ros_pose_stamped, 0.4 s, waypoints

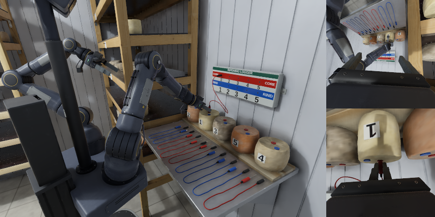R 661 -220 1020, 71 -44 -55, 52 86 -1, 12. L 231 104 1292, 52 -63 -58, 77 64 0, 110. Base. Camera -213 -681 1404, 67 65 -36, 68 -73 -5
right_pose: {position: {x: 0.6612, y: -0.2202, z: 1.0197}, orientation: {x: 0.235, y: 0.850, z: -0.131, w: 0.454}}
right_gripper: {position: 0.0118}
left_pose: {position: {x: 0.2307, y: 0.1040, z: 1.2922}, orientation: {x: 0.375, y: 0.804, z: -0.197, w: 0.416}}
left_gripper: {position: 0.1100}
base: {forward: 0.0000, left: 0.0000, turn_left: 0.000}

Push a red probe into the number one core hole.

right_pose: {position: {x: 0.6610, y: -0.2204, z: 1.0208}, orientation: {x: 0.234, y: 0.850, z: -0.131, w: 0.454}}
right_gripper: {position: 0.0268}
left_pose: {position: {x: 0.2304, y: 0.1040, z: 1.2921}, orientation: {x: 0.375, y: 0.804, z: -0.197, w: 0.417}}
base: {forward: -0.0001, left: 0.0000, turn_left: 0.000}
